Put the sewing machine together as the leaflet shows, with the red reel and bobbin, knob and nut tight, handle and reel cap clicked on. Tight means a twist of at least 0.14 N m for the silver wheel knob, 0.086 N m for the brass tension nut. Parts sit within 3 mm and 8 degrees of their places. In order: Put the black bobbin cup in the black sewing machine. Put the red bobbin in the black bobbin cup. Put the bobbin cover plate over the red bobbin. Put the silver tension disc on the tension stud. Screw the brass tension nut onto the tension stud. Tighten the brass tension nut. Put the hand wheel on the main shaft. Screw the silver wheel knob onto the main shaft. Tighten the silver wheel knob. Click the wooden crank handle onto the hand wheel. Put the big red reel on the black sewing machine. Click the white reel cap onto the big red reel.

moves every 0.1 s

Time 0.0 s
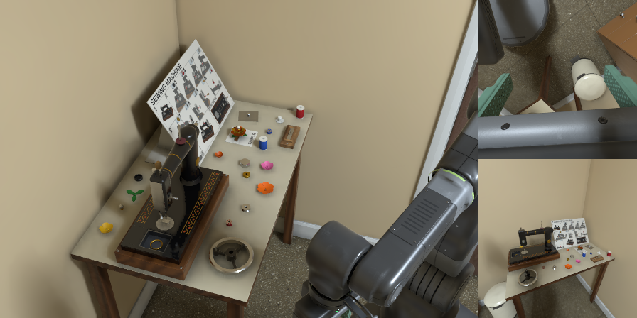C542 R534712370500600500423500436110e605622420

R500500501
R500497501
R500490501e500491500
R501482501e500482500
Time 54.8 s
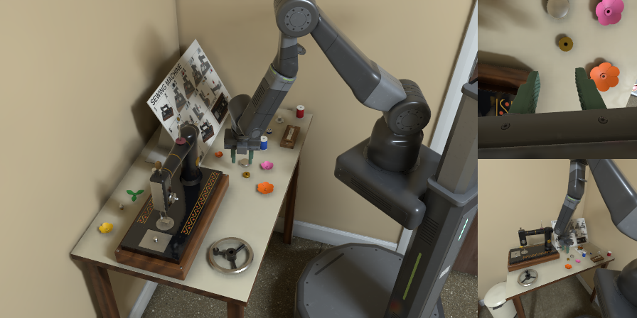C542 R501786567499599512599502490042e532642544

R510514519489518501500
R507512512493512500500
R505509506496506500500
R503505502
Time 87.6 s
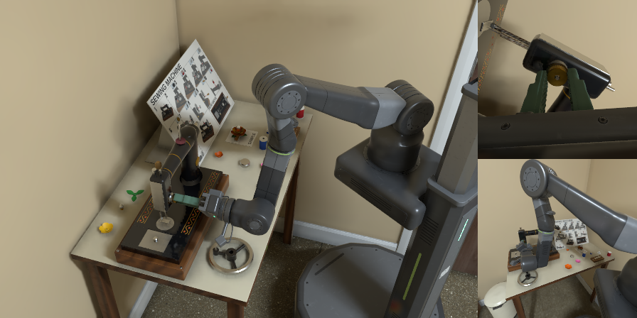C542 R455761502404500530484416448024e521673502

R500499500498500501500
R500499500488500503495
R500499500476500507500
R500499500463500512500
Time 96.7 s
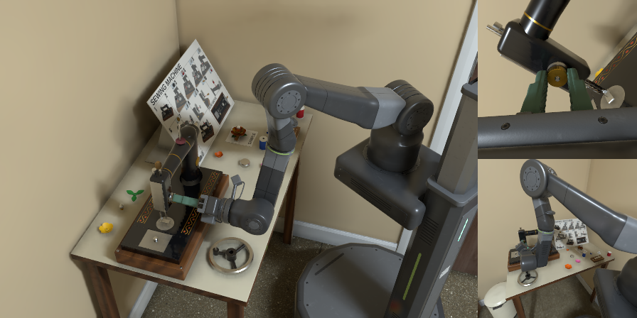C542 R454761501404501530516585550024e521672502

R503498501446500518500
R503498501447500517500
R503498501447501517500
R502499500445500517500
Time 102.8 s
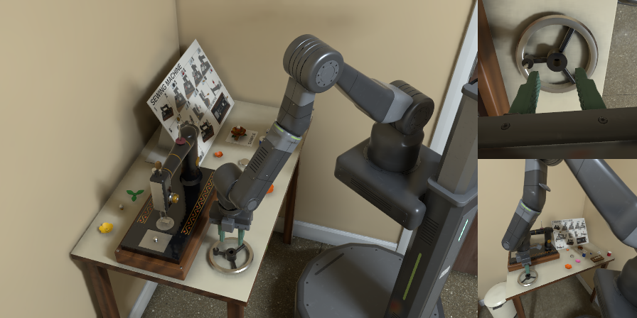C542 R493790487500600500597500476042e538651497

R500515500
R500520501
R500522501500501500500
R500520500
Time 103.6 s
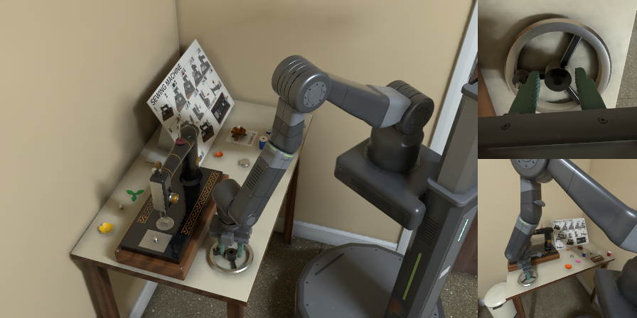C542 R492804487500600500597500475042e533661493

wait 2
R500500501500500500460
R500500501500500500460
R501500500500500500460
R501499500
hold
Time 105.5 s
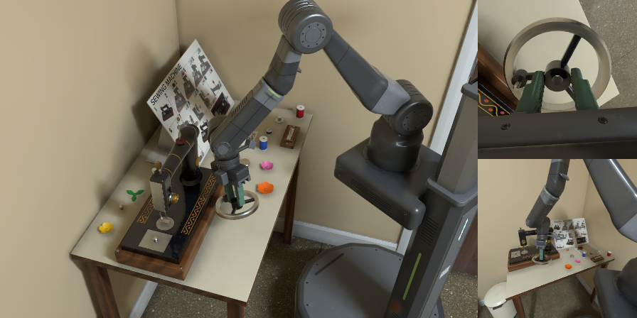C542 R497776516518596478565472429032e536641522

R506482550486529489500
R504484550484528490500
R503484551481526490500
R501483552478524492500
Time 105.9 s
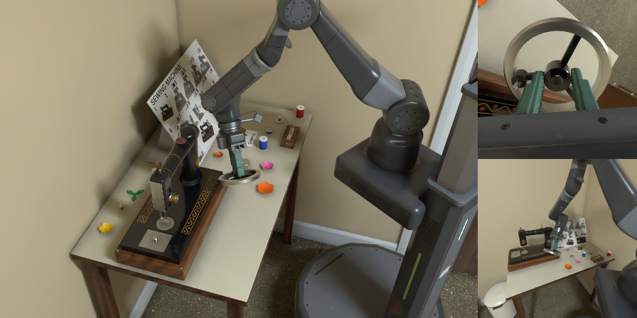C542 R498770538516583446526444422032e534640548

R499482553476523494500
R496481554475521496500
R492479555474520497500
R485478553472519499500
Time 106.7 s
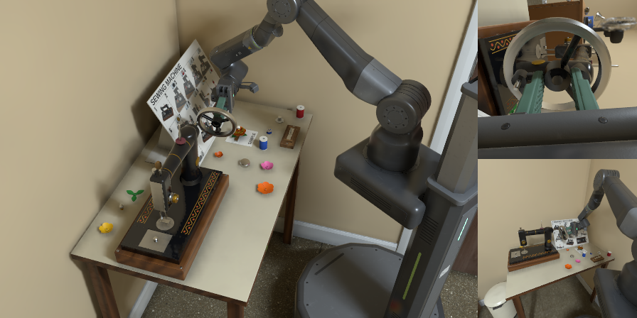C542 R478752580475516404497401484032e534663598

R464485509483507505500
R475490501488504504500
R487494496494502502500
R495496495497501501500
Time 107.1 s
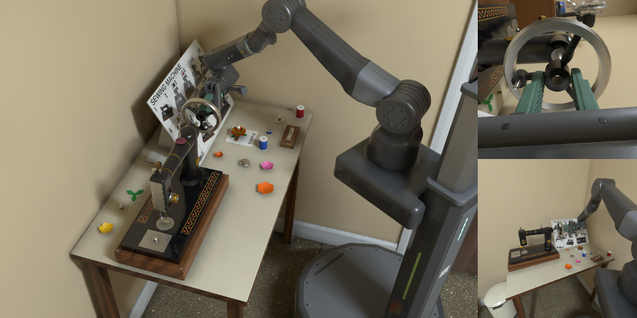C542 R469749581470501405501400499032e531672602

R499496496
hold
hold
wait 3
R502497498
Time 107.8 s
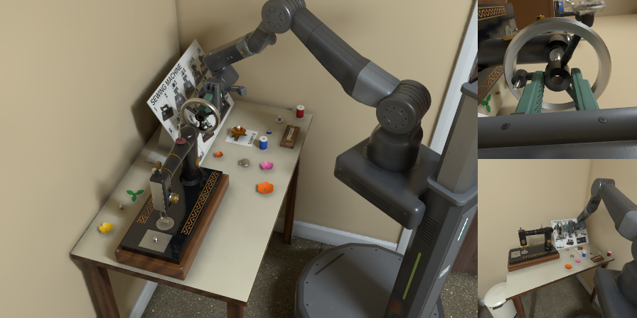C542 R468749580470500405501400499032e531672601

hold
hold
hold
R501498497
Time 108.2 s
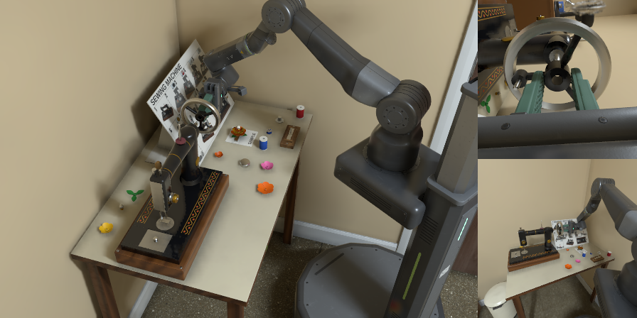C542 R468749580470500405501400499032e531672601

R500499494498500500500
R499499491
R498499489
R498497489
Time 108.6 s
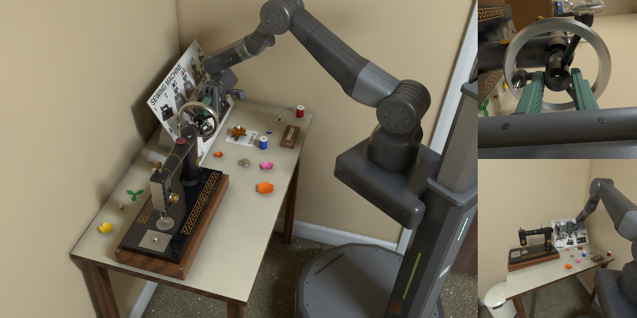C542 R467749575470500405501400500032e529672599

R499497491
R499498491
R498498489
R498497489
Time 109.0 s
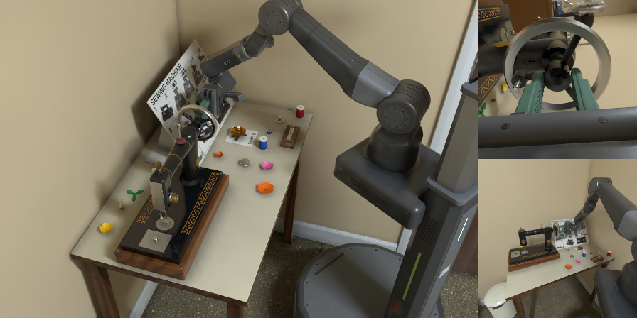C542 R466749571470499405501400500032e528671597

R498498489
R498498490
R499498492
R500498494
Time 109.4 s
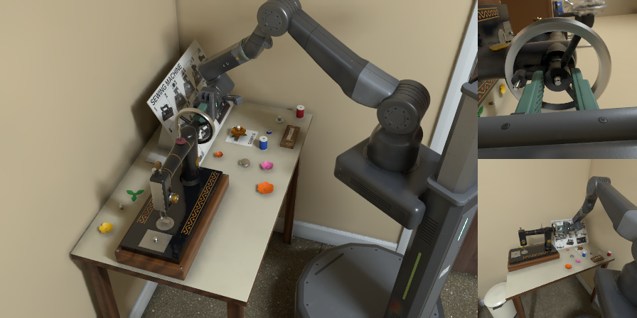C542 R465749567470499405501400500032e527671594

R501498496
R501498498
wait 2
R501499499500500500512
hold
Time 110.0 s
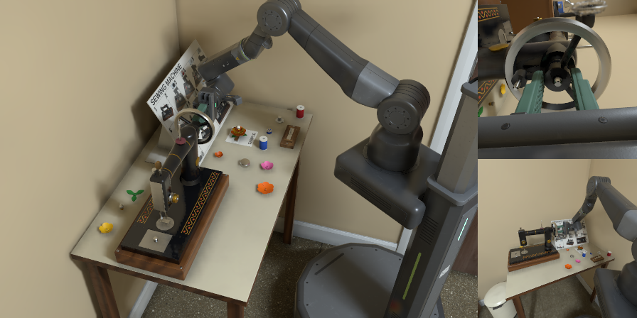C542 R464749567470500405500400500032e527670594

hold
hold
hold
hold
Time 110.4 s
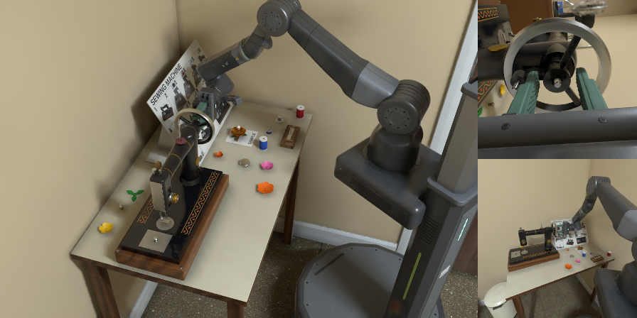C542 R464749566470500405501400500044e527670594

R502500502
R504499506
R506500512501500500500
R509501517503500501500
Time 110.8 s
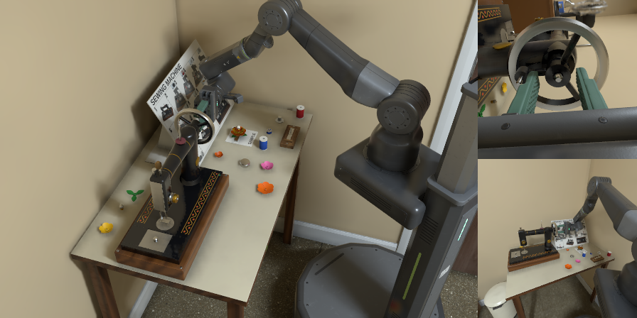C542 R466749570470501405501400499044e528671595

R512505519507499501500
R515511519513499501500
R518517515520498502500
R521522509526497504500
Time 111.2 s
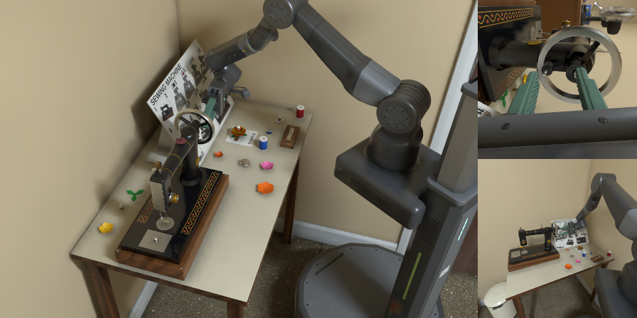C542 R471754577471518406503402481044e531667598

R522526505530494505500
R522527503532492505500
R521525503532489506500
R520523504531487507500
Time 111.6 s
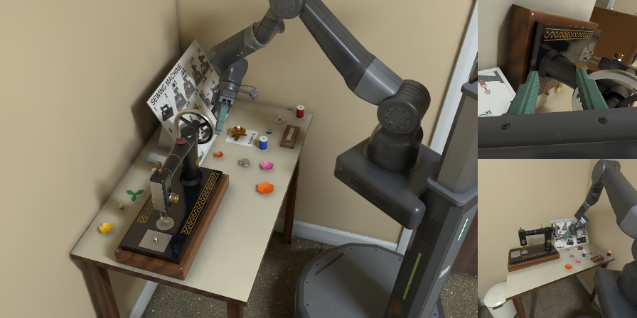C542 R482767580479561423519426436044e534655591

R520522505529484507500
R520520505528482507500
R519518505527480507500
R518517506525478506500
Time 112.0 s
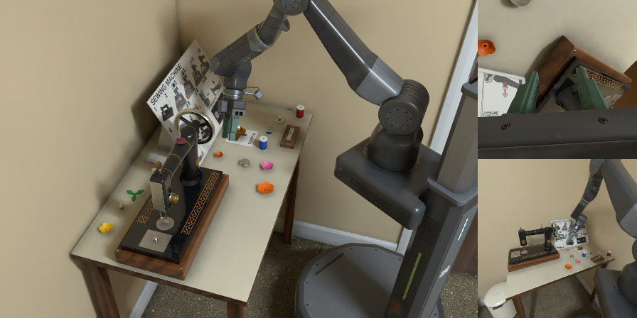C542 R490776582489586450547460421044e536647580

R517516506523476505500
R516514506522474505500
R516513505520473504500
R516512505518472503500
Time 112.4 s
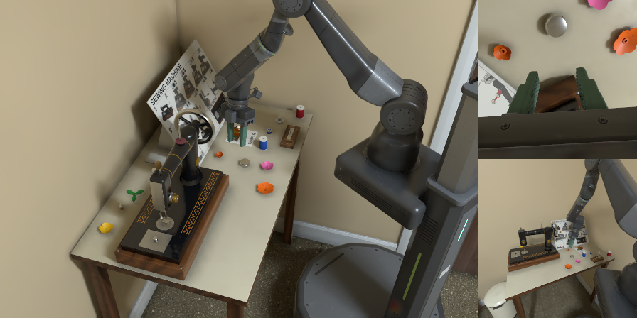C542 R497783585497597477578487438044e534645571

R515512505516472503500
R514512504514472502500
R512513503512475501500
R509512502509480501500
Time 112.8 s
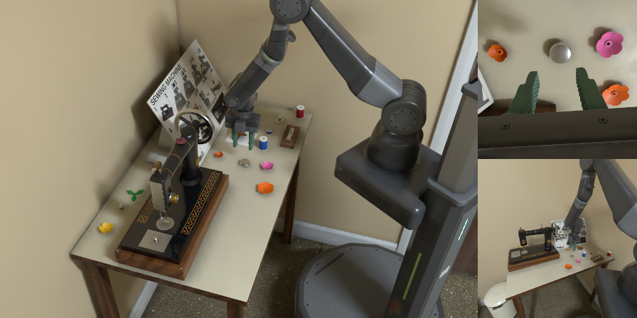C542 R502789587500600496596499473044e532645565

R506510501506486501500
R504508501503493500500
R502505501501498500500
hold
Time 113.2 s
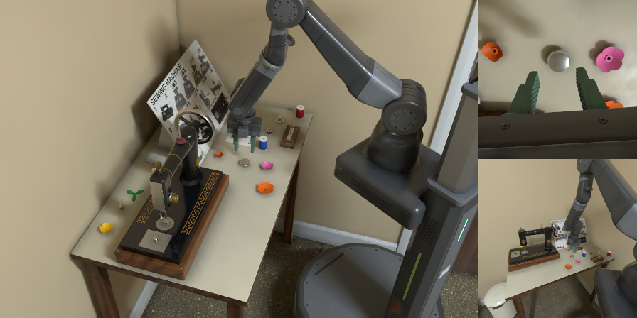C542 R502792587500600500599500483044e530648564

R502499500500500500500
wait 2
R502502499500500500508
R502506499
R501512499
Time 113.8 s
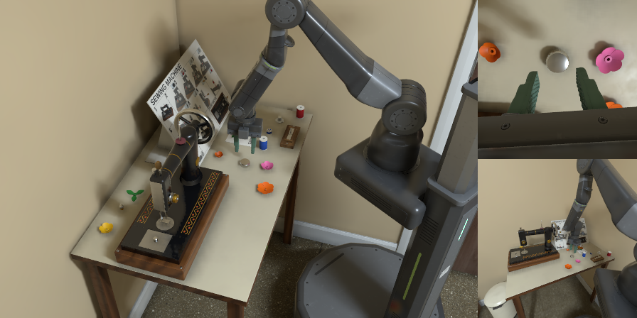C542 R503793587500600500599500483044e529649564

R501517499
R502520498
R501521498
R501517499
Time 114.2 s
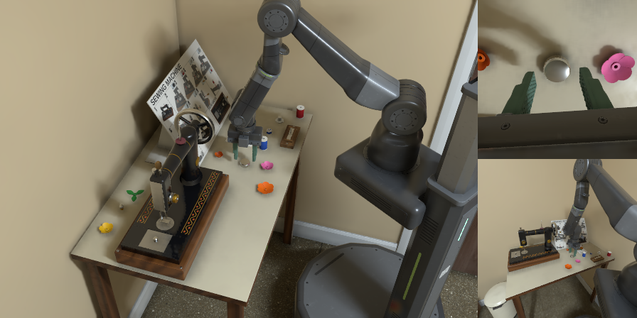C542 R503802586500600500599500483052e524656565

R501512500
R502507500
R502504500
R501501500
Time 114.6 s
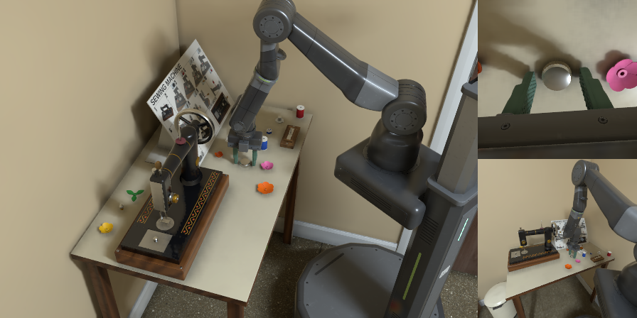C542 R503806587500600500599500483052e522659566

hold
hold
hold
R501499500500500500494
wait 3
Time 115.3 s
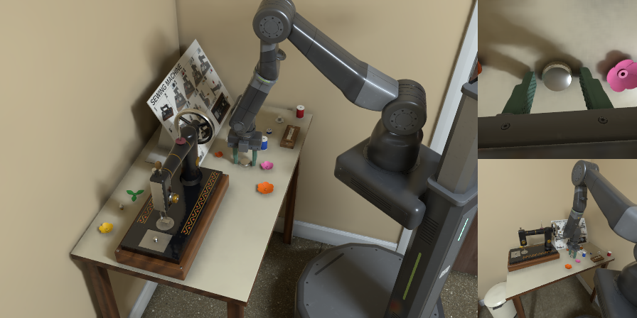C542 R503806587500600500599500483046e522659566

R501500500500500501494
hold
R502499500500500500494
hold
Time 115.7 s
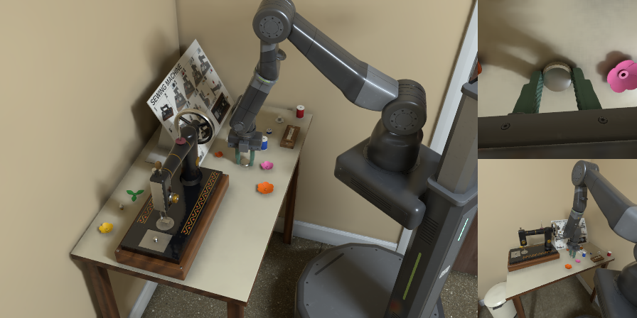C542 R503807587500600500599500483035e522659566

R501499500500500500494
hold
R501496499
R501491499
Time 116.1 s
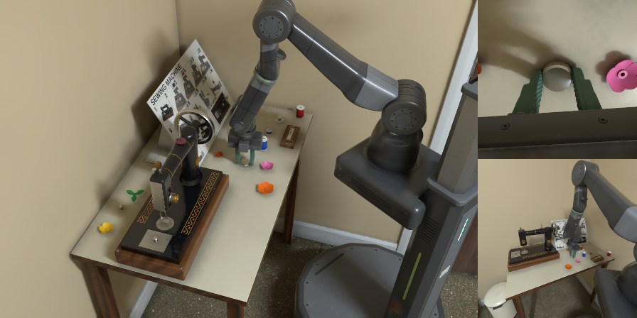C542 R503806587500600500599500483035e522659566

R500483500499501500500
R499474500498502500500
R496467499495503501500
R491463497489505501500
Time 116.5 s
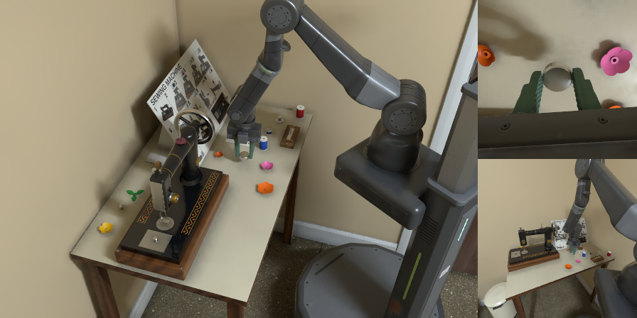C542 R502798586500600497598500481035e527651566

R484463495481506502500
R478466492475506504500
R475468491471503507500
R474469491468500510500
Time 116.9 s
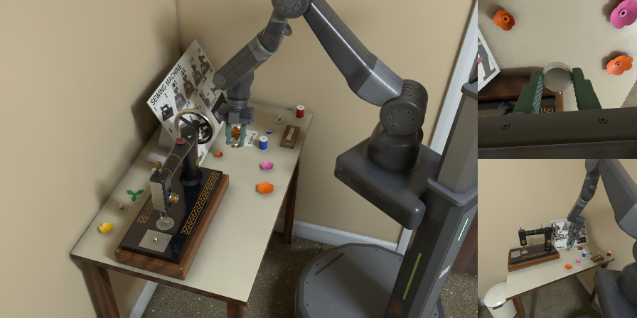C542 R493781583493593463596497473035e534646575

R475471492468497514500
R476471493470494517500
R477471494473492520500
R479471496475492522500
